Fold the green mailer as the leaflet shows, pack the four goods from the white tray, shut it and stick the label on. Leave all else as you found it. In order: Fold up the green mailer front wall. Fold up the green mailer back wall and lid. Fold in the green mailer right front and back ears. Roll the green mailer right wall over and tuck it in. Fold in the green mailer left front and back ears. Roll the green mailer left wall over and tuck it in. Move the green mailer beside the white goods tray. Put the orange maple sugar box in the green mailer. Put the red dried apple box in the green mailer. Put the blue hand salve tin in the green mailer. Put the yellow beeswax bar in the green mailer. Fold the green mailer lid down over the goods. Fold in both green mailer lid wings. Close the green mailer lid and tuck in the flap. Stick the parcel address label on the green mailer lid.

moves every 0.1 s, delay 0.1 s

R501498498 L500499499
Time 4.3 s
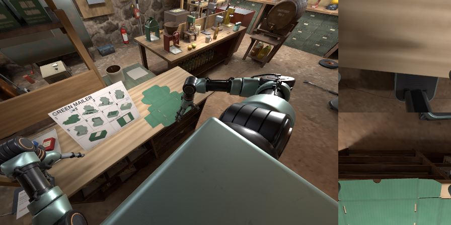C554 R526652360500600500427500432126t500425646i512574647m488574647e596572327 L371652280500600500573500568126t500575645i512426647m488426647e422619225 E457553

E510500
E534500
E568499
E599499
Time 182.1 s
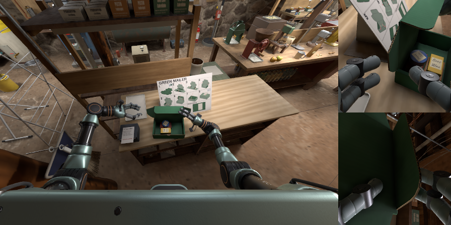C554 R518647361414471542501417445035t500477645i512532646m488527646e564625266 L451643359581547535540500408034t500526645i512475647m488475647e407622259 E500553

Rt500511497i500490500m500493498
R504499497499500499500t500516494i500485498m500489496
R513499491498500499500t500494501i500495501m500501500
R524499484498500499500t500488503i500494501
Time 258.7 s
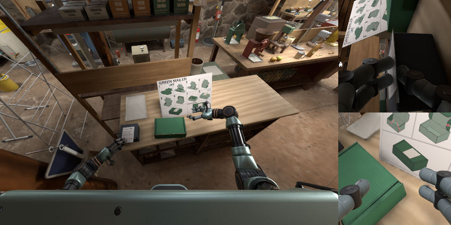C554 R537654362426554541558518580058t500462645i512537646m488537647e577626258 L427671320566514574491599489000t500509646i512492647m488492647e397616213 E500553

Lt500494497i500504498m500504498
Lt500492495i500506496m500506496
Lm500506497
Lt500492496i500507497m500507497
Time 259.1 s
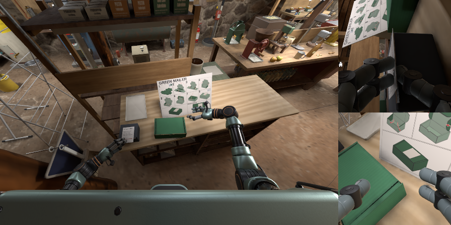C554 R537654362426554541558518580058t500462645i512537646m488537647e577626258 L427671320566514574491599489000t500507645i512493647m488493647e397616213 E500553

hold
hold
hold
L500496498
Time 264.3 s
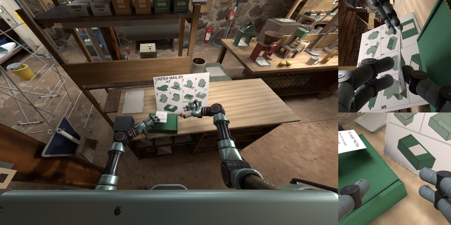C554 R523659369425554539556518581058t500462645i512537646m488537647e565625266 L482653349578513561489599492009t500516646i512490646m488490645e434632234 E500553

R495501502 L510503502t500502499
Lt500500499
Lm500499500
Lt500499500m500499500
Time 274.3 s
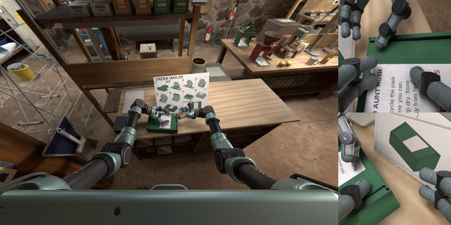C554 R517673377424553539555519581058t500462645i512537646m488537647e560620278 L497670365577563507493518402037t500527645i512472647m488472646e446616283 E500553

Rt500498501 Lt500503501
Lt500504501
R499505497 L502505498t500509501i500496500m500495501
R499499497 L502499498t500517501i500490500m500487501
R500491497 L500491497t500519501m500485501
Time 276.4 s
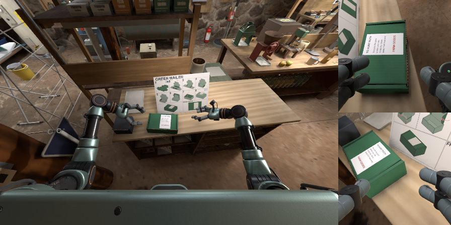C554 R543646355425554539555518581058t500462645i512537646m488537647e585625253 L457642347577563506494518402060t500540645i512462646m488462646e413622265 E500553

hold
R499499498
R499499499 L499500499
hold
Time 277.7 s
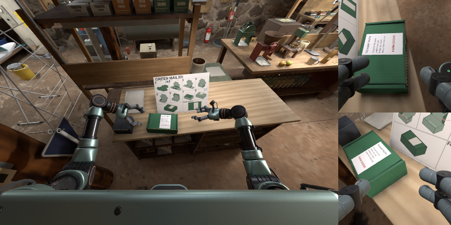C554 R543646355425554539555518581058t500462645i512537646m488537647e585625253 L456643347577563506494518402060t500540645i512462646m488462646e413622265 E500553

hold
hold
hold
hold
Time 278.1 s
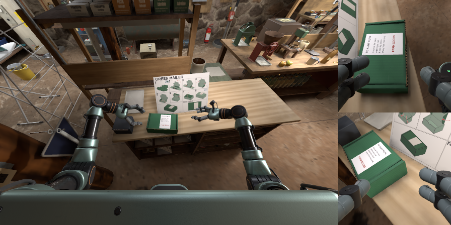C554 R543646355425554539555518581058t500462645i512537646m488537647e585625253 L456643347577563506494518402060t500540645i512462646m488462646e413622265 E500553

done
